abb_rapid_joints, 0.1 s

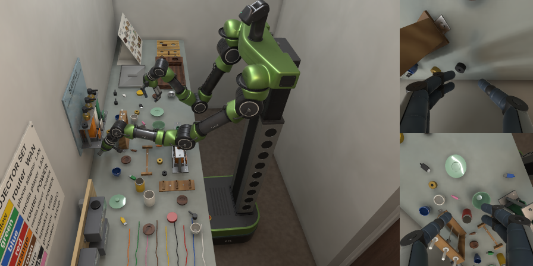R joints -5 18 128 -23 -110 -160, 516 -224 224, 0 0 -100, -87 50 0, 53, tips 0 -36 145, 12 35 147, -12 35 146. L joints -13 39 57 -13 -61 -95, 780 14 60, 28 -55 -79, 58 75 -31, 41, tips 0 30 146, 12 -28 146, -12 -28 146. Torso joints 640. Base. Camera 465 1187 1288, -13 -71 -69, -99 12 7
T_ROB_R: MoveAbsJ [-5.1,17.7,128.5,-23.2,-109.9,-160.1], vmax, fine, tool0;
T_ROB_R: g_MoveTo 53.2;
T_ROB_R: Set_thumb [0.0,-35.6,145.2];
T_ROB_R: Set_index [11.5,34.7,146.9];
T_ROB_R: Set_middle [-11.5,34.8,146.2];
T_ROB_L: MoveAbsJ [-13.1,38.7,57.1,-12.9,-61.4,-94.7], vmax, fine, tool0;
T_ROB_L: g_MoveTo 41.1;
T_ROB_L: Set_thumb [0.0,29.8,145.6];
T_ROB_L: Set_index [11.5,-28.4,146.4];
T_ROB_L: Set_middle [-11.5,-28.4,146.4];
Set_torso [639.7];
Set_base [0.0,0.0,0.0];

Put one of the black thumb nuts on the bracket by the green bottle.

T_ROB_R: MoveAbsJ [-5.1,17.7,128.4,-23.2,-109.9,-160.0], vmax, fine, tool0;
T_ROB_R: Set_thumb [0.0,-35.3,145.3];
T_ROB_R: Set_index [11.5,34.6,147.0];
T_ROB_R: Set_middle [-11.5,35.5,146.2];
T_ROB_L: MoveAbsJ [-17.7,41.5,51.7,-20.5,-58.2,-92.3], vmax, fine, tool0;
T_ROB_L: g_MoveTo 41.5;
T_ROB_L: Set_thumb [0.0,30.1,145.6];
T_ROB_L: Set_index [11.5,-28.7,146.5];
T_ROB_L: Set_middle [-11.5,-28.7,146.5];
Set_base [-0.1,0.0,0.0];
